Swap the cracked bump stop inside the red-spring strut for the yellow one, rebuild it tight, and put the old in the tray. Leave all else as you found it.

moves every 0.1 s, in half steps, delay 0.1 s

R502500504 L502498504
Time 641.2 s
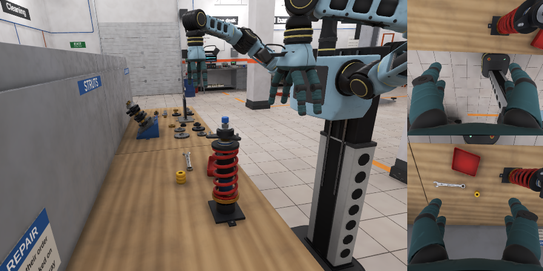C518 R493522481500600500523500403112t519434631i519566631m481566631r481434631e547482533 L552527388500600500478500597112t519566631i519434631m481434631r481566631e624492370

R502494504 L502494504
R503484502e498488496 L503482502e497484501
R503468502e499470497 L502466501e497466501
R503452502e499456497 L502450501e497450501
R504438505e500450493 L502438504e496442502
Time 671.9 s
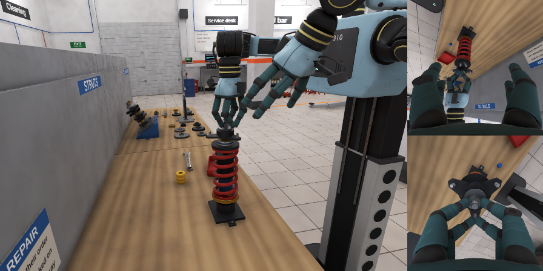C518 R518546417500600500574500567015t519485631i519515631m481506628r481494628e534489492 L535523374464585539427500432112t519566631i519434631m481434631r481566631e626483327

Rt500494500i500506499m500508501r500491501
R502498501500500500500t500494500m500511502r500489502
Rt500497501i500504500m500510503r500489503
Rt500499500m500508502r500492502
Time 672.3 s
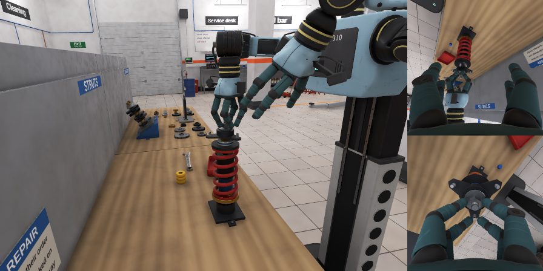C518 R517546418500600500573500568026t519479631i519520631m481513628r481487629e534489493 L535523375464585539427500432112t519566631i519434631m481434631r481566631e626483327

R502500501500514500500m500505502
R497500501500540500500r500497501e503494492
R491500499500574500500m500502501
R485498497499606502500
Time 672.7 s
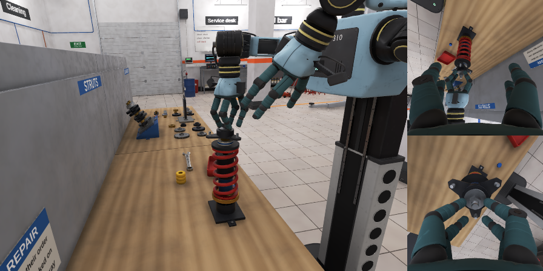C518 R517546417500600500579500562028t519478631i519522631m481521631r481479631e535489492 L535523374464585539427500432112t519566631i519434631m481434631r481566631e626483327

R482498498500628500500
R480498501500638500500e504496491
R481500506500640500500e502496494
R480500511499640502500e500494500
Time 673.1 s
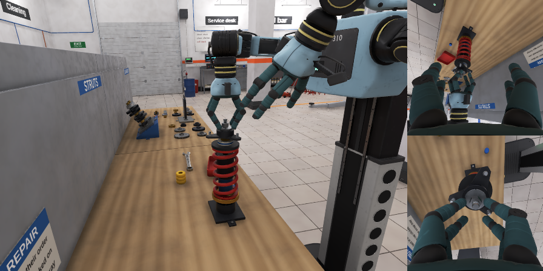C518 R514546416500600500600500494028t519478631i519522631m481522631r481478631e535488490 L535523374464585539427500432112t519566631i519434631m481434631r481566631e626483327

R484500516500640500500e499496504
R486498520500640500500
R490498522500640500500
R493498524500642500500
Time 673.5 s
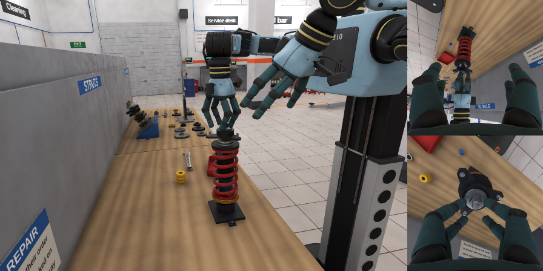C518 R511546418500600500560500420028t519478631i519522631m481522631r481478631e535487491 L535523374464585539427500432112t519566631i519434631m481434631r481566631e626483327

R499498523500642500500e496494519
R505498525500642500500e496486519
R510498524500640500500
R514500522500640500500
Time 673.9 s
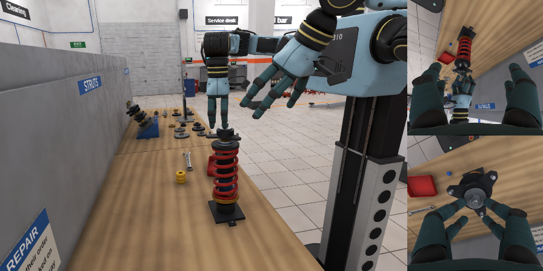C518 R510546422500600500477500403028t519478631i519522631m481522631r481478631e534486495 L535523374464585539427500432112t519566631i519434631m481434631r481566631e626483327

R516498519500640500500
R519498515500642500500e499490516
R521498512500642500500e499488512
R524500507500642500500e501484506
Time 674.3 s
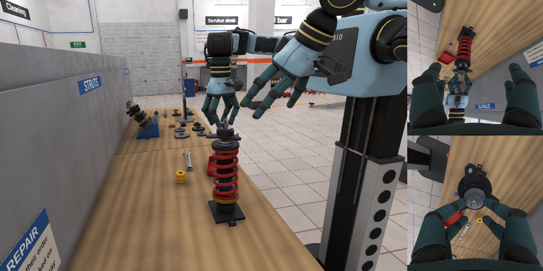C518 R512546425500600500411500454028t519478631i519522631m481522631r481478631e533485499 L535523374464585539427500432112t519566631i519434631m481434631r481566631e626483327

R525500503500640500500
R524498497500640500500
R522498493500640500500
R520498489498642499500e503490488
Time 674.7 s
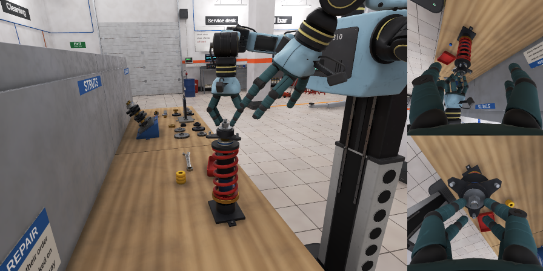C518 R516546425500600500408500539028t519478631i519522631m481522631r481478631e533482500 L535523374464585539427500432112t519566631i519434631m481434631r481566631e626483327

R516500487498630499500e504490483
R512498486500608500500e505492482
R507498490500576500500t500504501i500495500m500495500r500505500e504494483
R502498497500540500500
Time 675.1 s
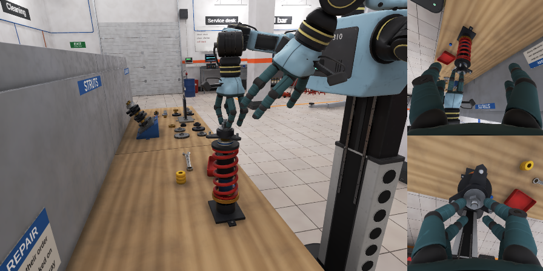C518 R519546422500600500463500593028t519478631i519522631m481522631r481478631e534481497 L535523374464585539427500432112t519566631i519434631m481434631r481566631e626483327

R502500501t500504500i500495500m500495500r500505500
R502500504t500506500i500495500m500495500r500505500
Rt500505498i500494498m500494498r500506498
Rt500516494i500478490m500478490r500522490
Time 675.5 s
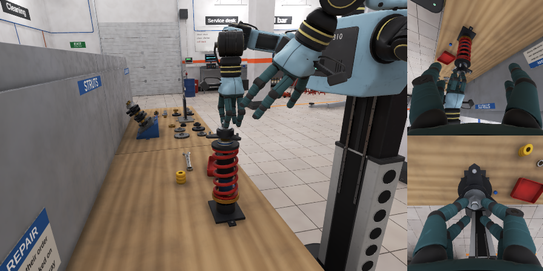C518 R519546422500600500480500598019t519482631i519517631m481516631r481484631e534480496 L535523374464585539427500432112t519566631i519434631m481434631r481566631e626483327

Rt500523488i500467480m500467480r500533480
Rm500472483r500528483
Rt500521490i500470483m500479487r500521487 L502498504
Rt500519491i500471484m500481488r500519488
Ri500472485m500481489r500518489
Rt499518492i500473486m500482490r500518490
Rr500517490
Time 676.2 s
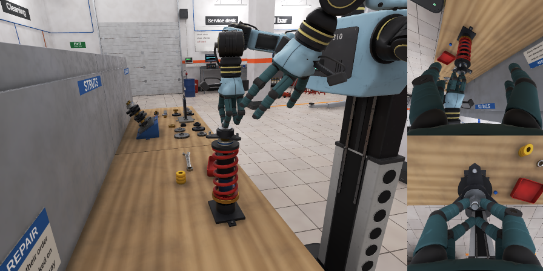C518 R519546422500600500480500598013t519486630i519514630m481505627r481495627e534480496 L535523374464585539427500432112t519566631i519434631m481434631r481566631e626483327

Rm500483490
R501498506499488502500t500517493i500474487m500483491r500516491
R500498510499462502500
R497496515500426500500t500516493i500475488m500485491r500515492
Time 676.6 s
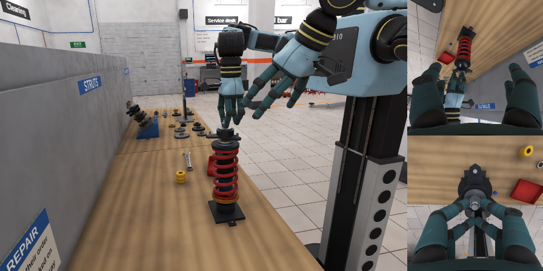C518 R519546422500600500476500597013t518485630i519514630m481505627r481495627e534480497 L535523374464585539427500432112t519566631i519434631m481434631r481566631e626483327

R492496519500394500500i500476488m500485491
R489498519500372500500t500515494i500478490m500487493r500514493e497510512
R485498519499362502500r500513493e497510512
R483498515500360500500i500479491m500488494r500512494e498510506
